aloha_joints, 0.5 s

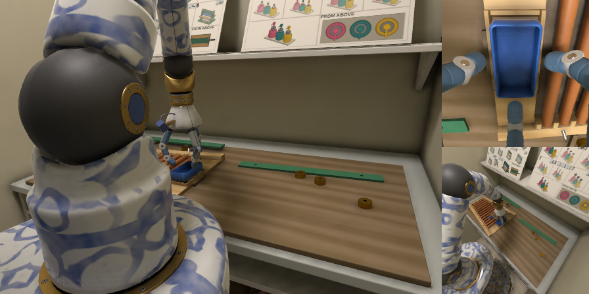R joints -11 35 14 109 -13 38 -26, 469 167 871, -1 0 -100, 51 86 0, 63, tips 0 -40 146, 34 20 147, -34 19 146. Torso joints 539. Base. Camera -132 -237 1147, 84 43 -32, 43 -90 -5
[-0.186, 0.607, 0.252, 1.899, -0.226, 0.670, -0.458, 0.45, 0.000, -0.040, 0.146, 0.034, 0.020, 0.147, -0.034, 0.019, 0.146, 0.539, 0.000, 0.000, 0.000]

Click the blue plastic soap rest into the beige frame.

[-0.186, 0.607, 0.252, 1.898, -0.226, 0.671, -0.458, 0.30, 0.000, -0.030, 0.146, 0.025, 0.014, 0.146, -0.025, 0.015, 0.146, 0.539, 0.000, 0.000, 0.000]
